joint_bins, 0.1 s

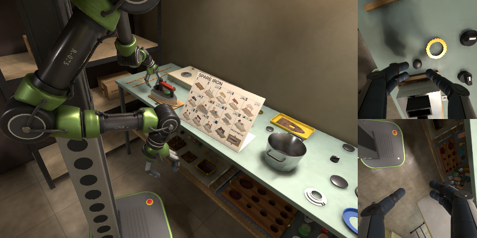R joints -3 -48 130 0 -104 1, 161 -216 152, 31 1 -95, 95 4 31, 49, tips 0 -34 146, 12 32 147, -12 32 147. L joints 69 14 64 40 -63 104, 309 652 60, 0 0 -100, 99 12 0, 34, tips 0 26 145, 12 -25 147, -12 -25 147. Torso joints 827. Base. Camera 13 -731 775, 28 76 -59, 95 -31 4

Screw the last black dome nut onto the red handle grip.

128 128 128 128 128 128 100 128 128 128 128 128 128 128 128 128 128 131 118 131 134 122 68 128 128 128 128 128 128 128 128 128 128 128 128 128
